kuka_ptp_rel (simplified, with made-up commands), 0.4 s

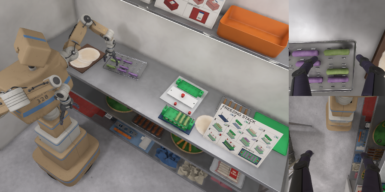R joints 136 -1 -103 106 -61 39 113, 283 -33 241, 0 0 -100, 0 100 0, 126, tips 0 -74 146, 0 74 147. L joints 43 120 -80 101 -52 15 87, 89 656 64, 0 -1 -100, -99 -15 0, 104, tips 0 60 146, 0 -60 147. Torso joints 533. Base. Camera 979 -496 1414, -26 57 -78, 86 51 9

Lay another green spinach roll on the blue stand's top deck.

L: PTP_REL {A1 0.22, A2 -3.46, A3 -3.83, A4 -1.70, A5 3.12, A6 -2.24, A7 0.51}
L: GRIP(94.2)
L: SET_thumb({thumb_x 0.0, thumb_y -5.3, thumb_z 0.5})
L: SET_index({index_x 0.0, index_y 5.8, index_z 0.5})
